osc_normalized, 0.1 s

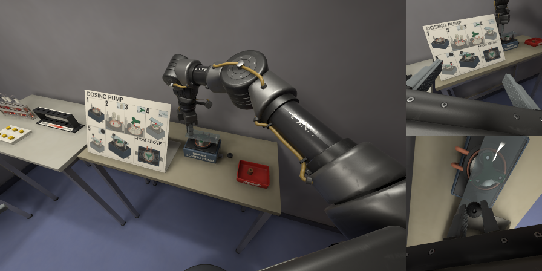R 656 -88 988, 0 0 -100, -100 -8 0, 24. L 446 467 1083, 63 -76 -15, -76 -56 -34, 110. Head -14 44. Camera 130 -20 1467, 70 -17 -70, -24 -97 0

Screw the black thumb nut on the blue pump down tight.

[0.000, 0.000, 0.000, -0.001, 0.000, -0.319, 0.77, 0.000, 0.000, 0.000, 0.000, 0.000, 0.000, -1.00, 0.000, 0.000]
